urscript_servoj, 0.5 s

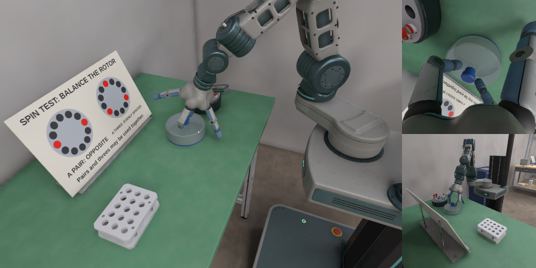R joints 37 -70 13 124 14 22 -65, 571 60 65, 41 1 -91, -2 100 0, 46, tips 0 -33 157, 124 0 138, 0 32 157, -124 0 138. Torso joints 588. Camera 218 687 610, 33 -68 -65, -91 -40 -4
servoj([0.6437, -1.2261, 0.2235, 2.1640, 0.2368, 0.3841, -1.1363])
rq_move(182)
set_thumb([0.000, -0.033, 0.157])
set_index([0.124, 0.000, 0.138])
set_middle([0.000, 0.032, 0.157])
set_ring([-0.124, 0.000, 0.138])
set_torso([0.588])

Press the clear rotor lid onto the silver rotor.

servoj([0.6428, -1.2276, 0.2232, 2.1649, 0.2371, 0.3835, -1.1344])
rq_move(196)
set_thumb([0.000, -0.029, 0.157])
set_middle([0.000, 0.027, 0.157])
